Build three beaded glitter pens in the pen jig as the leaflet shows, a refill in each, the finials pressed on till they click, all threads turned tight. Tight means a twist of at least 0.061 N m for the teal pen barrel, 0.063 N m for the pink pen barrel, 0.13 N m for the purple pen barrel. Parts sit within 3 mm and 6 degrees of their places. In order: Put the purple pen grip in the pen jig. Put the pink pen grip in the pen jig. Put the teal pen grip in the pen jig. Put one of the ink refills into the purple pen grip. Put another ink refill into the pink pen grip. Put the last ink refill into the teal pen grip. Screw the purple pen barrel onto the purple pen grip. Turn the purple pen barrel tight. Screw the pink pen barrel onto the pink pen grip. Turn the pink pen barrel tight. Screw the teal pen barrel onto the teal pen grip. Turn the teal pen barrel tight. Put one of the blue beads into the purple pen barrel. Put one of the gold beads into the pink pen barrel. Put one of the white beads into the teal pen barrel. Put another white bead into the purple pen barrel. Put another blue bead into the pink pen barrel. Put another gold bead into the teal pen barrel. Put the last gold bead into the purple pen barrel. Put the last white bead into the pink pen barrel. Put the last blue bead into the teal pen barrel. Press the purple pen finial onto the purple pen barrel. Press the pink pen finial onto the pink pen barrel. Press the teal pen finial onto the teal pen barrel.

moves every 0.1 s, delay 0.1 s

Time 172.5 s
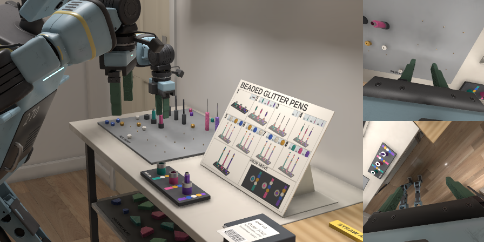C517 R466582546501600501488501401110e416556495 L482639719500600500547500412040e421580769

L497499554
L497499554
L497501549
L498506536501499500500
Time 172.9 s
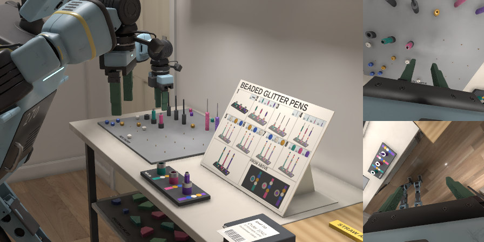C517 R466582546501600501488501401110e416556495 L481639742500600500547500412040e409580773

L499509522
L500507509
hold
hold
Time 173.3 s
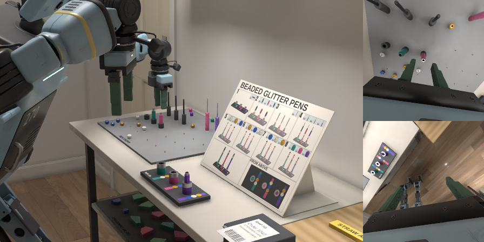C517 R466582546501600501488501401110e416556495 L480642750500600500548500412040e407580773

L500500500
hold
L500503500
L500514500
L501523500
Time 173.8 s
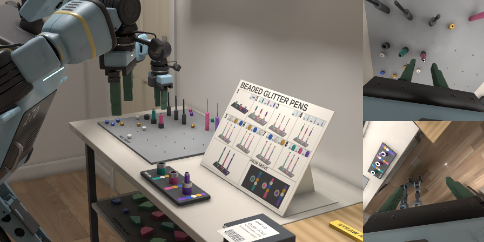C517 R466582546501600500488501401110e416556495 L480643750500600500548500412040e407580773

L501525501
L500519501
L499511500
hold
